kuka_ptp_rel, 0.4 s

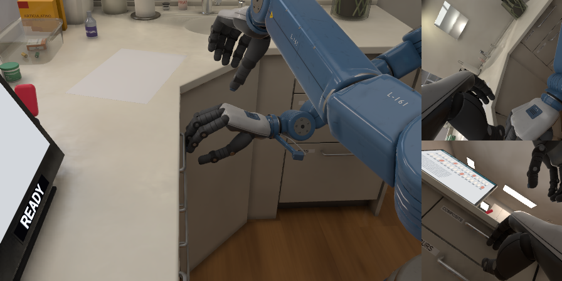R joints 47 -11 -92 46 -101 -28 156, 738 449 47, 49 66 -57, 34 46 82, 32, tips 21 40 177, 30 93 178, 6 93 177, -18 94 172, -39 97 155. L joints 20 66 -22 119 61 -48 -12, 699 364 255, 37 6 -93, -67 71 -22, 69, tips 21 -21 176, 30 -112 178, 5 -112 178, -18 -112 173, -39 -115 155. Torso joints 400. Camera 155 1068 636, 55 -63 -55, -75 -66 1

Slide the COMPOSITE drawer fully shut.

R: PTP_REL {A1 0.52, A2 -1.19, A3 -0.83, A4 -2.17, A5 -0.70, A6 -0.35, A7 2.01}
R: GRIP(34.8)
L: PTP_REL {A1 0.04, A2 -0.03, A3 -0.05, A4 -0.32, A5 0.25, A6 0.11, A7 -0.30}
L: GRIP(69.3)
